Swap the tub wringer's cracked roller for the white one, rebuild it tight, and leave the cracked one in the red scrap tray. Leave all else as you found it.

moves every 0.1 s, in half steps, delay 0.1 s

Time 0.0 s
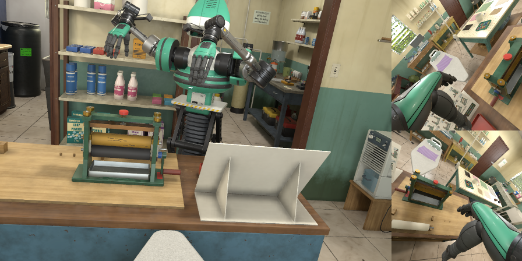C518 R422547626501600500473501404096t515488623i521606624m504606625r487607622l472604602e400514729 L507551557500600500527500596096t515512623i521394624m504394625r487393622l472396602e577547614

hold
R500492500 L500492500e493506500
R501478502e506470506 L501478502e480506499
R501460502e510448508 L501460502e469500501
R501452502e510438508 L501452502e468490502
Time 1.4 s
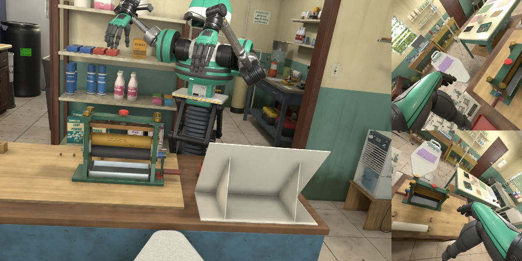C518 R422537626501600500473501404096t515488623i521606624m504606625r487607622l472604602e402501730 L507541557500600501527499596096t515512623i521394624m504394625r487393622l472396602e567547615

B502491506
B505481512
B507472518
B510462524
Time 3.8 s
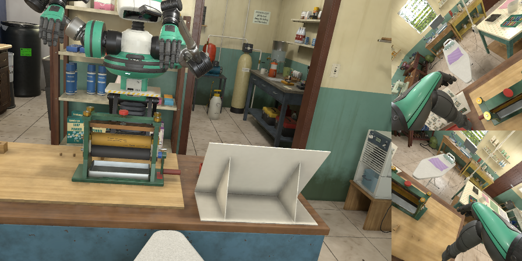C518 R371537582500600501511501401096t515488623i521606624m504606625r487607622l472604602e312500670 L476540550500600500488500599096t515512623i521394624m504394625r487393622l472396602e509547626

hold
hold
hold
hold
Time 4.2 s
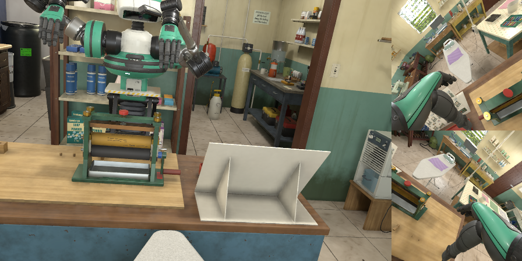C518 R370537581501600501511501401096t515488623i521606624m504606625r487607622l472604602e312500670 L475540549500600501488499599096t515512623i521394624m504394625r487393622l472396602e509547626

hold
hold
hold
Li501500500r500513502l500503502
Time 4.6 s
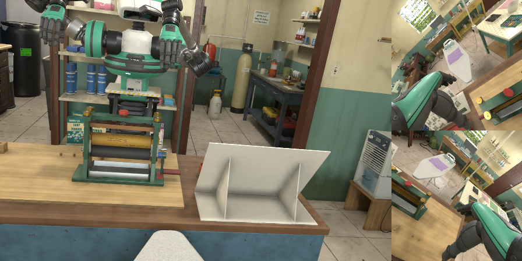C518 R370537582501600501511501401096t515488623i521606624m504606625r487607622l472604602e312500670 L475540550500600500488500599096t515512623i521394624m504394625r487393622l472396602e509547626

Li502500500m501500500r500546492l502524507
Li502500500m502500500r502560468l506556494
Lr503547450l507559465
Lr502519456l504535454
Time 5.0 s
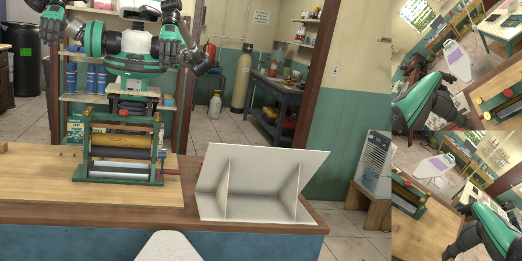C518 R370537582501600501511501401096t515488623i521606624m504606625r487607622l472604602e312500670 L475540550500600501488499599096t515512623i523395624m506394625r489457590l477454594e509547626

Lr501503477l501507469
Ll500499487
hold
Lr500500499
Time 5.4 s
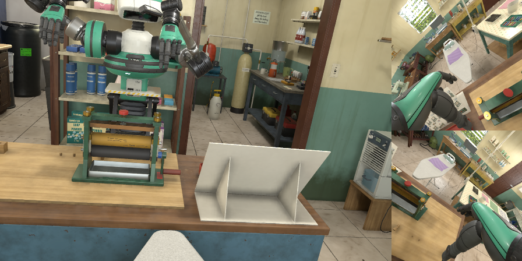C518 R370537581501600501511501401096t515488623i521606624m504606625r487607622l472604602e312500670 L475540550500600501488500599096t515512623i523394624m506394625r490460567l478461562e509547626

Ri501500500r500487501l500497502 Ll501500498
Ri502500500m501500500r500460494l502476507
Ri502500500m502500500r502440468l506444494 Ll500500499
Rm502500500r503451451l507441464
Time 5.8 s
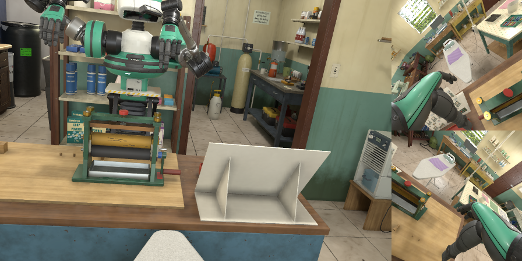C518 R370537582501600501511501401096t515488623i523605624m505606625r487562612l474573609e312500670 L475540550500600501488499599096t515512623i523394624m506394625r490460566l479461559e509547626

Rr502478455l504465454
Rr501496477l501493469
Rl500501487
Rr500500498
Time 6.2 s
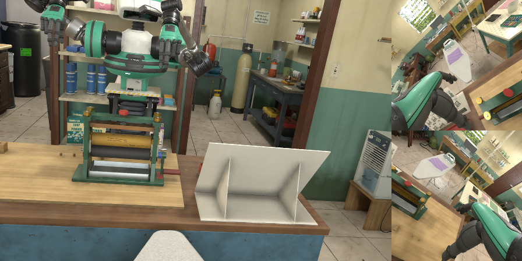C518 R370537582501600501511501401096t515488623i523606624m506606625r490540568l478539563e312500671 L475540550500600501488499599096t515512623i523394624m506394625r490460566l478461559e509547626

hold
R503500501500502493500r500501499
R510500500502506482500
R514500500504512471500e491512504
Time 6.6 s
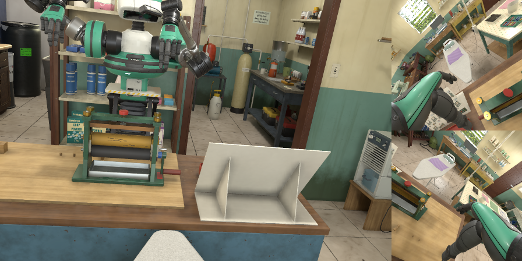C518 R371537582504600501510500401096t515488623i523606624m506606625r490540566l479539560e311502671 L475540550500600501488499599096t515512623i523394624m506394625r490460566l478461559e509547626

R519498499506516459500e490514507
R526494499509520448500e486524507
R532490498512524436500e482534505
R535482495517530426500e479540505
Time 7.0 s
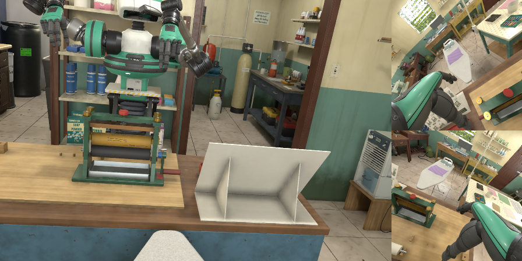C518 R378536581539592504497506400096t515488623i523606624m506606625r490540566l479539560e309506672 L475541550500600501488499599096t515512623i523394624m506394625r490460566l478461559e509548626

R535470491522534415500e478544503
R533460488530536405500e477552501
R529450483536536396500e477558498
R520440477545536388500e478564496
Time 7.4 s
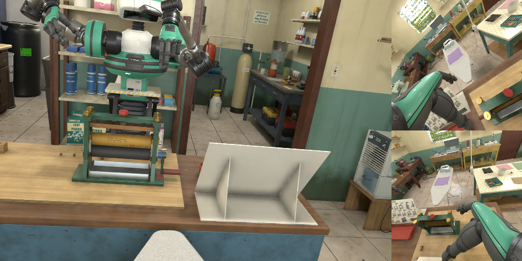C518 R386527579587550502484532407096t515488623i523606624m506606625r490540566l479539560e304516672 L475540550500600500488500599096t515512623i523394624m506394625r490460566l478461559e509547626

R509432470554536379500e481566493
R493430461564536373500
R478436450572532367500
R464446440580524361500
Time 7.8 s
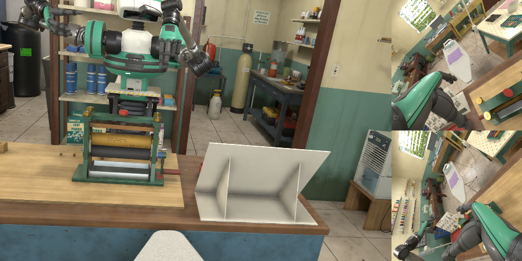C518 R386510571593469482511572432096t515488623i523606624m506606625r490540566l479539560e301530670 L475540550500600500488500599096t515512623i523394624m506394625r490460566l478461559e509547626

R456466431590516357500
R455492422597510355500
R463522416605502355500
R480550417609494354500
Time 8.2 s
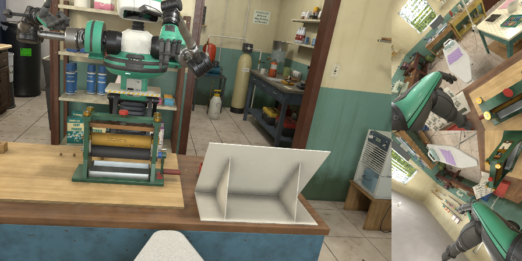C518 R375505556541429443571565471096t515488623i523606624m506606625r490540566l479539560e302546663 L475540550500600500488500599096t515512623i523394624m506394625r490460566l478461559e509547626

R506578419615486355500
R538602428618480360500
R573618444621476365500
R609628465624474373500
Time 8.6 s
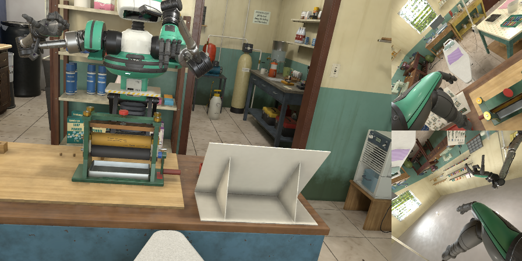C518 R376523539498479402598482502096t515488623i523606624m506606625r490540566l479539560e309559651 L475540550500600500488500599096t515512623i523394624m506394625r490460566l478461559e509547626

R638628486626474383500e553544433
R659622506628478397500e562532427
R664612515628488414500e572520420
R656596513622500437500e583506412
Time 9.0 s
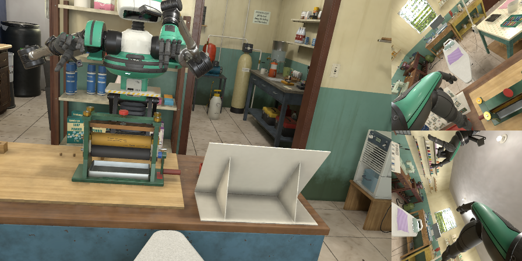C518 R405552538527556422560426468096t515488623i523606624m506606625r490540566l479539560e321566637 L475540550500600501488500599096t515512623i523394624m506394625r490460566l478461559e509547626

R631576501604514464500e589484411
R604554493584524489500e593468416
R584536492568530505500e592454426
R569524499557532512500e592446436
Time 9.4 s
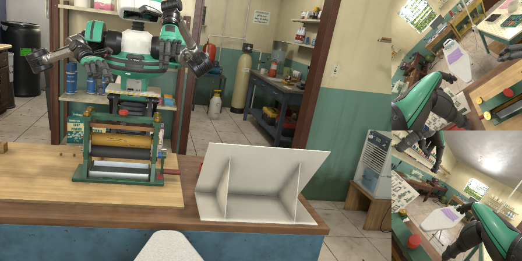C518 R431568539538587469538455420096t515488623i523606624m506606625r490540566l479539560e339561620 L475540549500600501488499599096t515512623i523394624m506394625r490460566l478461559e509547626

R558512507547534516500e588442448
R547502512538536520500e583438458
R537494516531536520500e575436469
R526488516522536522500e571438476
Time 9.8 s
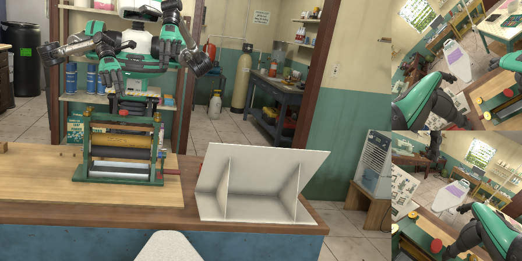C518 R442571542521598493518489402096t515488623i523606624m506606625r490540566l479539560e356549611 L475541550500600501488500599096t515512623i523394624m506394625r490460566l478461559e509547626

R517484518516534520500e562444485
R511478517511530519500e558450490
R507478514507528517500e547456495
R503478512504524517500e542462498
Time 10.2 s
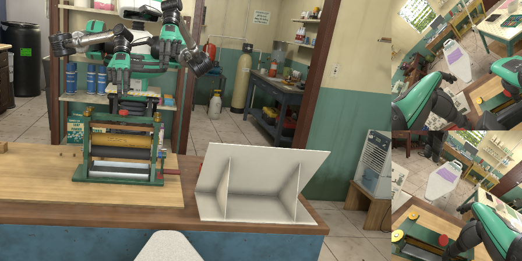C518 R444567546507600499497499400096t515488623i523606624m506606625r490540566l479539560e367539609 L475540550500600500488500599096t515512623i523394624m506394625r490460566l478461559e509547626

R501486512503520512500e533476499
R500482507501514509500e524476500
R499492506e510486500
R499498503499502503500
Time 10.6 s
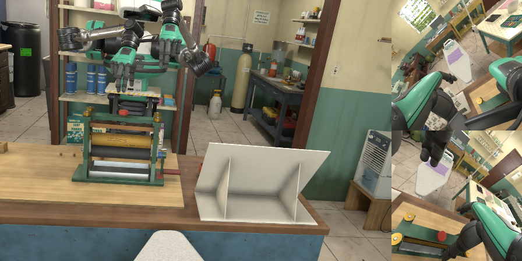C518 R444565547500600500486500401096t515488623i523606624m506606625r490540566l479539560e372535609 L475541550500600501488499599096t515512623i523394624m506394625r490460566l478461559e509547626

hold
hold
hold
hold
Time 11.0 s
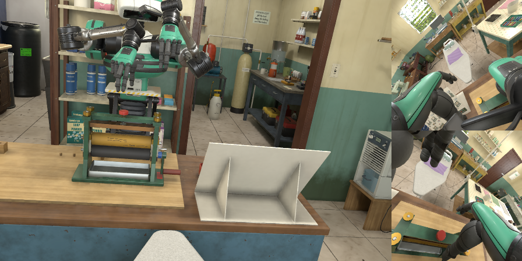C518 R444565547500600500486500401096t515488623i523606624m506606625r490540566l479539560e372534609 L475541550500600501488500599096t515512623i523394624m506394625r490460566l478461559e509547626

R500504500t500505501i500492501m500495500 L504512499500514500500t500495501i500508501m500505500
R500508500t500510501i500486501m500489500 L507524500500530500500t500490501i500514501m500511500
R500514500t500511501i500486500m500488500 L512534499500538500500t500489501i501514500m500512500
R501516502t500513500i501489500m500488500 L512532499500538500500t500487500i501511500m500512500
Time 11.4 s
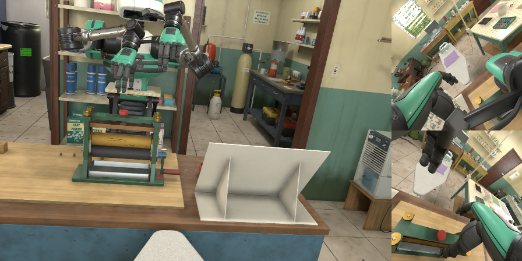C518 R444566547500600500486500401081t515497624i523592625m506596625r490540566l479539560e372535609 L476545549500600501504499600082t515503624i523408625m506404625r490460566l478461559e512551628

R500518500t500512500i501489500m500488500 L512532499498538501500t500488500i500512500m500512500
R500520500t500512500i500494500m500488500 L510532500498540501500t500488500i500513500m500512500
R498520501t500506500i500495500m500495500 L510534500500540500500t500487500i500506500m500512500
R498520501t500504500m500496500 L512532499500538500500i500505500m500505500
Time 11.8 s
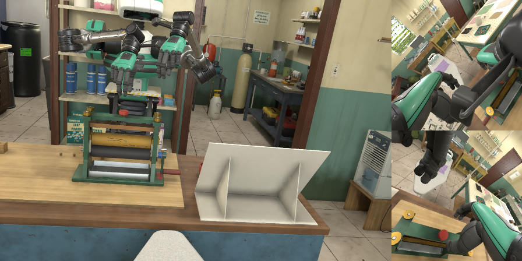C518 R444570547500600500486500401056t515511624i524582625m506583625r490540566l479539560e371537609 L479551549500600500531500595052t515487624i524422625m506419625r490460566l478461559e515555631

R500518500t500503500i500497500r500500499l500500499 L511534498500538500500t500497500m500505500
R500518500t501514499i499492500m500492499r500500497l501501498 L511532498500538500500t500498500
R500518500t500502500i500499500m500498500r500499500l501500500 L510534500500538500500t500493499i500504499m500505499r500500499
R498516501t500497500i500502500m500501500r500500501 L510532500500538500500t500499500i500501500m500501500r499500500
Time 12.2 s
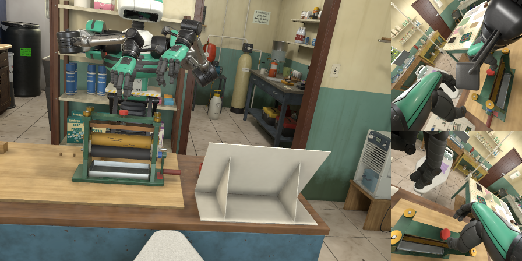C518 R444574547500600500486500401042t516520624i523576625m506577625r490540565l479539559e371539609 L481558549500600500555500584041t515481624i524426625m506425625r490460566l478461559e516558632

R500514500500502500500l500500501 L509532499500538500500i500499500r499500500
R500512500i500502500 L511532498500538500500t500502500r500500501
R500512500 L512532499500538500500
R498512501 L510532500501538502500
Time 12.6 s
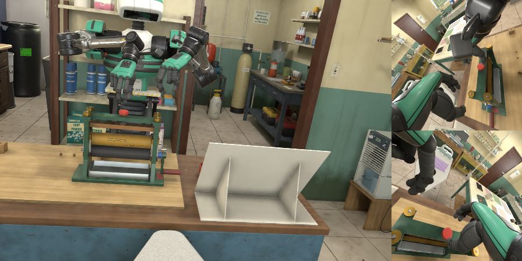C518 R444577547500600500485500401051t515513624i524580625m506580625r490540566l479539560e371541609 L483565549500600500577500564041t515481624i524425625m506425625r490460566l478461559e516559632

R500510500 L509532499500538500500
R500510500 L509532499500538500500
R500508500 L509530499500536500500
R498506501 L507526500500530500500
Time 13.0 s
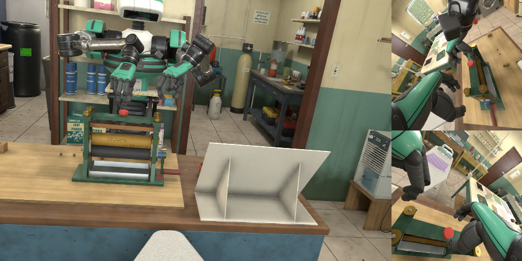C518 R444579547500600500485500401051t515513624i524580625m506580625r490540566l479539560e371542609 L485571549500600500590500545041t515481624i524425625m506425625r490460566l478461559e514558631

L504514499500518500500
R501500502 L501506502500508500500
L501500502
hold
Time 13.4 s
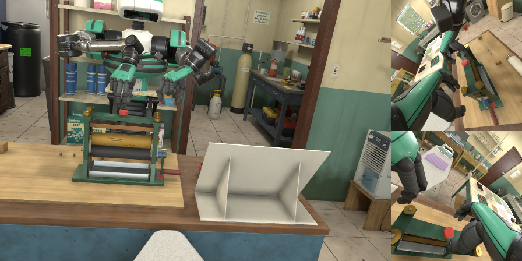C518 R444579547500600500485500401051t515513624i524580625m506580625r490540566l479539560e371542609 L485573549500600500593500537042t515481624i524425625m506425625r490460567l478461559e513557630

hold
hold
R497514502t500502500i500498500m500498500
R493528504t500506500i500497500l500500499
R493536507t500503500i500498500l500500499e490510500
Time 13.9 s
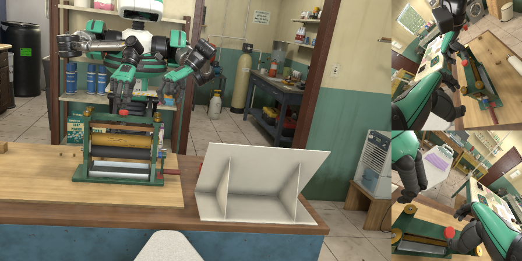C518 R444582548500600500485500401048t515515624i524578625m506579625r490540566l479539560e370543609 L485573549500600500593500537042t515481624i524425625m506425625r490460567l478461559e513557630

R494534506500502500500t500508499i500496499m500496499r500500499
R498528504t500499500i500499500m500499500r499500500l500500501
R498522501r500500501l500500501
Rr500500501 L500498500
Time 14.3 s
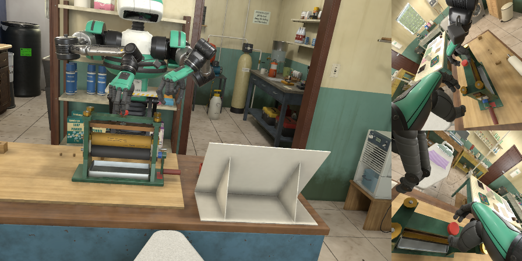C518 R443588549500600500484500401044t515517624i524577625m506577625r490540566l478539560e369545609 L485573549500600500593500537042t515481624i524425625m506425625r490460567l478461559e513557630

Ri500501500
hold
Rt500506500i500494500m500495500
R500500500t500511500i500488500m500489500
Rt500512500i500488500m500488500
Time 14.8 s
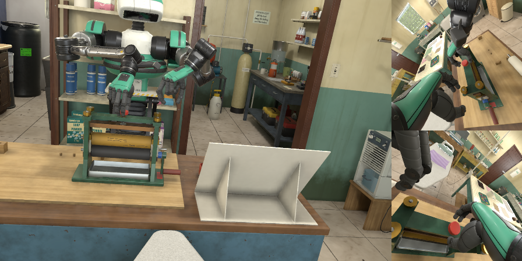C518 R443588548500600500484500401034t515522624i524571625m506572625r490540567l478539560e369545609 L485573549500600500593500537042t515481624i524425625m506425625r490460567l478461559e513557630

Rt500504499i500498499m500498499r500500499l501500499
Rt501515496i499496498m500496498r500500497l501500498
Rt503529490i498488496m500489495l501500497
Rt504536485i498484495m499484493r500500497
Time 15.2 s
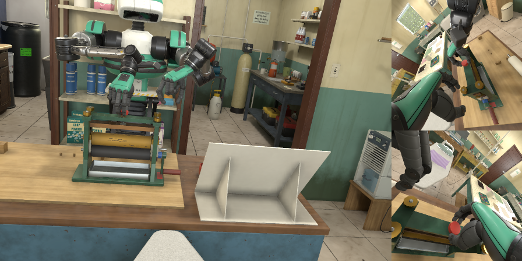C518 R443588549500600500484500401027t515526624i524567625m506568625r490540565l479539558e369546609 L485573549500600500593500537042t515481624i524425625m506425625r490460567l478461559e513557630

Ri498484495r500500497l501500497
R499498498500492500500t504536485i498482494m500482493r500500497
R499498498500476500500r500500497l500500498
R499498498500454500500r500500497l500500498
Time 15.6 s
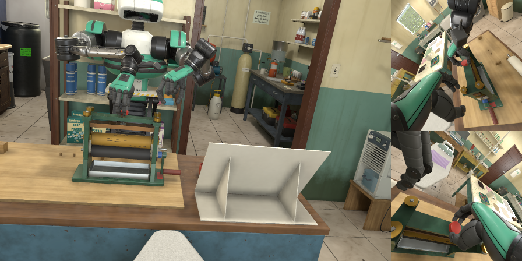C518 R443588549500600500487500401024t516527624i524566625m506567624r490540561l479539555e367546609 L485573549500600500593500537042t515481624i524425625m506425625r490460567l478461559e513557630

R500500500500434500500m499484493l500500498
R502500499500416500500t499535486i497483495m499486494r500501497l500501498
R503500501500402500500t495533487i497483495m499488495e451508509
R503502501500394500500t492531488i498483495m500489496l500501499
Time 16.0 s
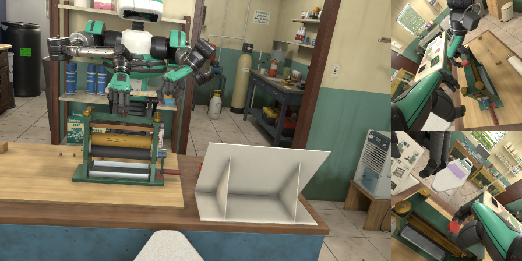C518 R442588549500600500542501409023t524528624i523567625m505564624r490541557l479540552e357547611 L485573549500600500593500537042t515481624i524425625m506425625r490460567l478461559e513557630

R503502501501392502500t490529489m501490496r499501499l500501499
R503502501501394502500t491527490i498484496m501490496
R501504497501396502500t495526490i498487496r500501499l500501499
R501504497500404500500t499526491i498489497r500502499
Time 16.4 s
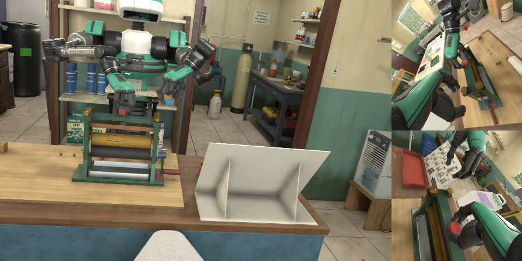C518 R443588549499600500592501460025t514526624i524565625m506567625r490542556l478541551e358550611 L485573549500600500593500537042t515481624i524425625m506425625r490460567l478461559e513557630

R498504497500418500500t500525492i498491497m500490496
R499504498500442500500
R501504497501470502500
Rt501527491i498489497m500489496
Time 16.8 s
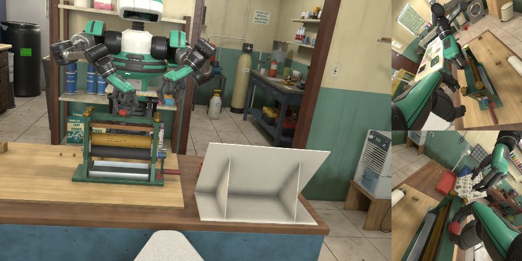C518 R443588549501600500600499500025t514526624i524565625m506567625r490543556l478542551e367550610 L485573549500600500593500537042t515481624i524425625m506425625r490460566l478461559e513557630

Rt501530489i498488496m500488495
Rt502532488i498487496m500487495
R501500497500500500500
hold
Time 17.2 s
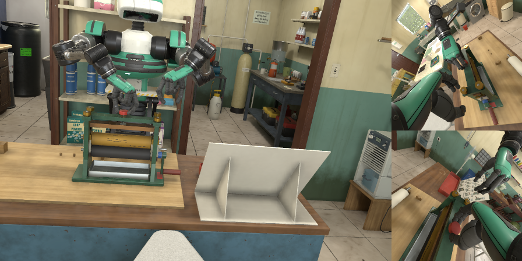C518 R443588549501600500600499502025t514526624i524565625m506567625r490543556l478542551e368550610 L485573549500600500593500537042t515481624i524425625m506425625r490460567l478461559e513557630

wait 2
Rt501529489i498488496m499488495
Rt500514497i499494499m500494498
Rt500499500i500501500m501500500
Rt500499500m500501500
Rt500499500i500502500m500502500
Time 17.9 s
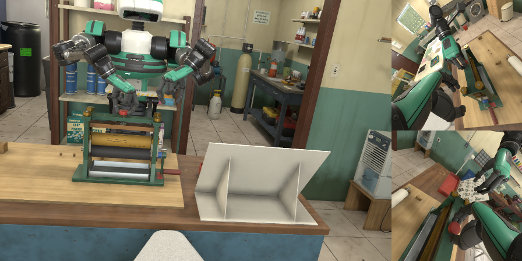C518 R443588549501600500600499502028t515524625i524566625m507567625r490543556l478542551e367550610 L485573549500600500593500537042t515481624i524425625m506425625r490460567l478461559e513557630

R500502500t499499500i500502500m500502500
Rt499497500i500504500m500504500
Rt499493499i500508500m500508500r500498504l500498504
Rm500506500r500499503l500499503
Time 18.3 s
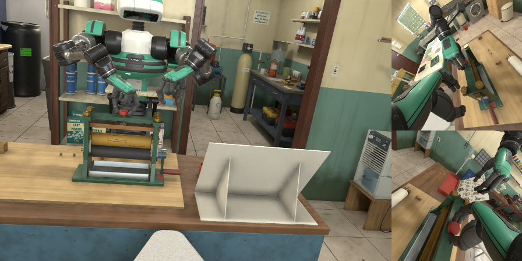C518 R443588549501600500600499502034t515521625i524570625m507571625r490543556l478542551e368550610 L485573548500600500593500537042t515481624i524425625m506425625r490460567l478461559e513557630

Rt500497500r500498506l501498506
Rr500500504l501499504 Lt500501500i500499500m500499500
R500486500501512502500t501500500i499502500m500502500r500500504l500500503 L497502499
R497466499501528502500t501501500i499500500m500501500r500500502l500500502 L494504499
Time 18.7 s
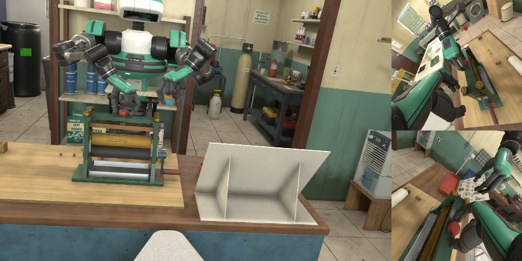C518 R443587549500600500600500499045t515516624i524576625m507576625r490541563l478539557e367550610 L485573548500600500593500537043t515482624i524424625m506424625r490460567l478461559e513557630

R492454498500548500500r500500502 L491508497
R483456497499560498500m500499500 L491508497
R475470495499566498500r500500501l501500501 L488508496
R469482494500568500500r500499501e446478510 L488510496500502500500
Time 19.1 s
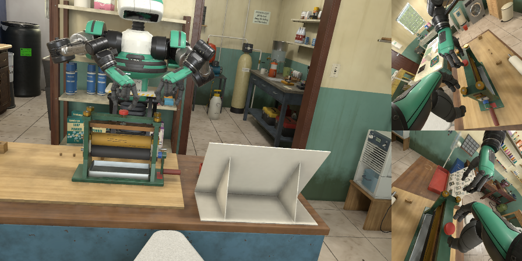C518 R440580548500600500593500463044t515517624i523576625m507576625r490541565l478539559e357548611 L484575548500600500593500537043t515482624i524424625m506424625r490460567l478461559e512558630

R468490492500570500500e453478510 L487512495
R466494492500570500500r500499501 L487512495
R464496490499570498500 L487510495
R464496490499568498500 L487510495
